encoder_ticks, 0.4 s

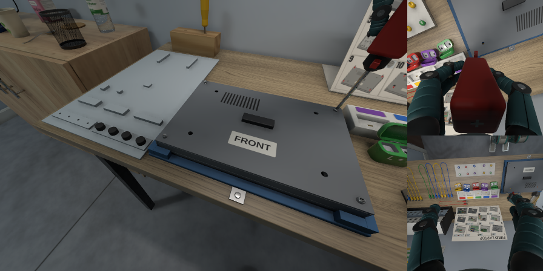R joints 150 92 -101 89 -61 115 119, 398 -388 484, 0 0 -100, 0 100 0, 126, tips 0 -75 146, 12 74 147, -12 74 147. L joints 115 5 -86 43 -75 85 127, 516 -139 177, -2 1 -100, 39 92 0, 35, tips 0 27 145, 12 -25 146, -12 -25 145. Torso joints 454. Base. Head 22 49. Camera 179 29 236, 61 24 -75, 37 -93 0
3752,3097,895,3063,1355,3356,3405,126,0,-75,146,12,74,147,-12,74,147,3361,2105,1066,2535,1194,3018,3497,35,0,27,145,12,-25,146,-12,-25,145,454,0,0,2048,2295,2603

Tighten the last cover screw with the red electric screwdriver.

3751,3097,894,3063,1355,3355,3405,126,0,-75,146,12,74,147,-12,74,147,3364,2107,1068,2535,1195,3021,3497,20,0,-18,120,12,14,126,-12,13,126,454,0,0,2048,2295,2603
